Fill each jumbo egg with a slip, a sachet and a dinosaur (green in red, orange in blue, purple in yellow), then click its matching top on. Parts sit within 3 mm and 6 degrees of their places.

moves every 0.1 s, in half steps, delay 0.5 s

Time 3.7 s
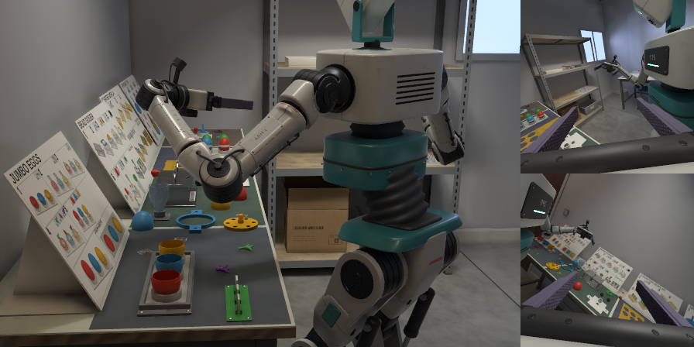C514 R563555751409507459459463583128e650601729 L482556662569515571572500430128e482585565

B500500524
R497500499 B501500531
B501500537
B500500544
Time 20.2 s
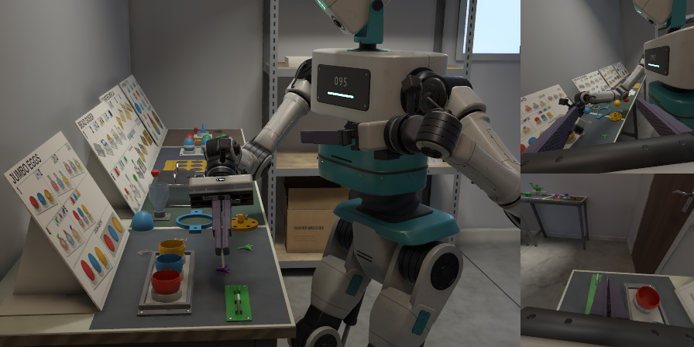C514 R483609522507554416400509498003e496594648 L538556547445515582583500556128e630585525

R485546510
R496548502
R500542500500502500510
R500522500
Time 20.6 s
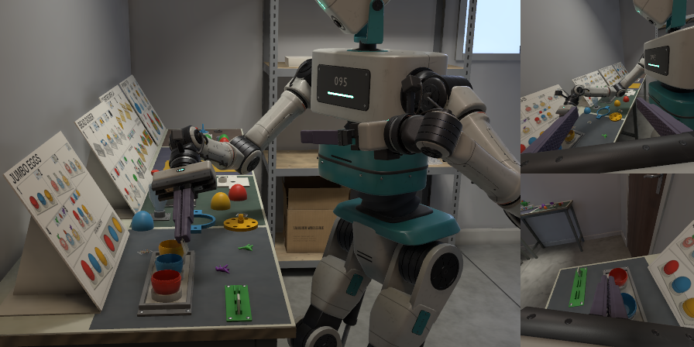C514 R463608534507557418404526510003e488591655 L538556547445515582583500556128e630585525

R500506500
hold
hold
hold
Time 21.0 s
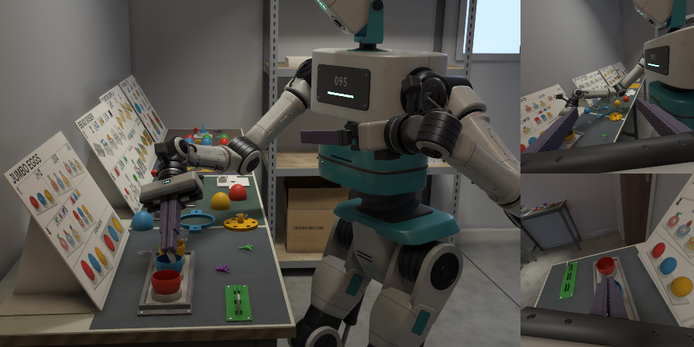C514 R457617537507557418406531513003e489593656 L538556547445515582583500556128e630585525

R500476500
R504454498499498503500
R525450492497494508500
R553462484497490513509
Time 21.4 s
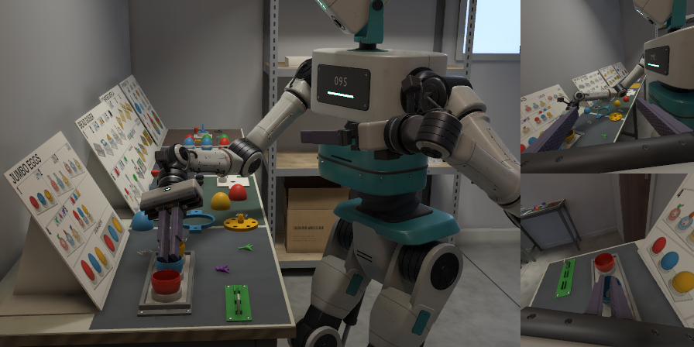C514 R457620537507557418406531514013e490594656 L538556547445515582583500556128e630585525

R579484475495486521500
R597504471492484524500e537532497
R604512470493482526500
R599510470492482524500
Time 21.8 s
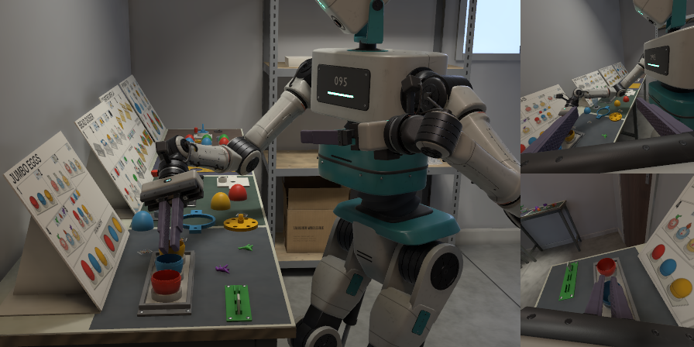C514 R457615537507557418406530513013e489592656 L538556547445515582583500556128e630585525

R578508476492486520500
R554506484496490513500
R528504493
R510500497499498503500
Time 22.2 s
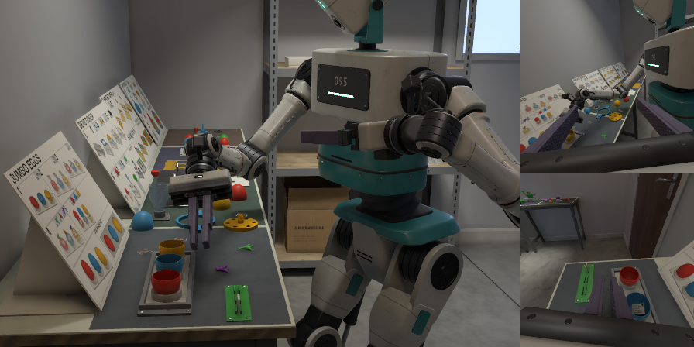C514 R477611531507555417401514501017e493596656 L538556547445515582583500556128e630585525

hold
hold
hold
hold
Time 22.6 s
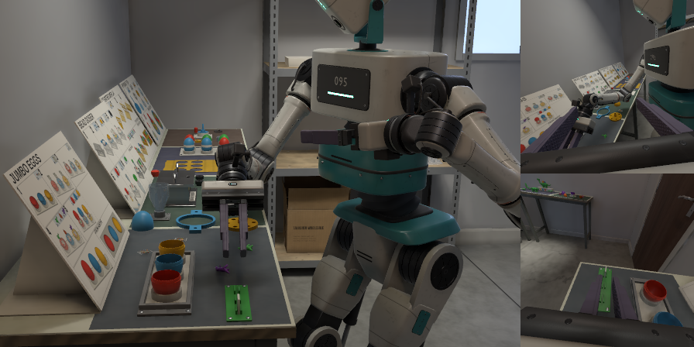C514 R491612527507552415400501492022e498600655 L538556547445515582583500556128e630585525

R498500501
R498502501
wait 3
Re490494503
Re467480510
